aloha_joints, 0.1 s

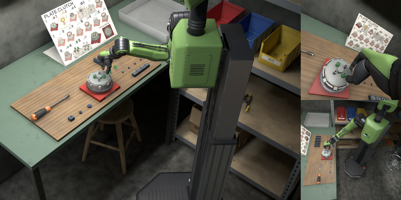R joints -6 32 128 -100 68, 410 -338 987, 8 5 -100, 55 -84 0, 12, tips 15 28 124, 15 67 126, 6 43 74, -10 41 66. Torso joints 826. Base. Camera 318 1284 2317, -6 -72 -69, -100 5 4
[-0.100, 0.550, 2.225, -1.737, 1.190, 0.12, 0.015, 0.028, 0.124, 0.015, 0.067, 0.126, 0.006, 0.043, 0.074, -0.010, 0.041, 0.066, 0.826, 0.000, 0.000, 0.000]

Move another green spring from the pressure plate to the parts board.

[-0.104, 0.547, 2.220, -1.722, 1.190, 0.12, 0.015, 0.028, 0.124, 0.015, 0.066, 0.126, 0.006, 0.044, 0.074, -0.010, 0.041, 0.065, 0.826, 0.000, 0.000, 0.000]
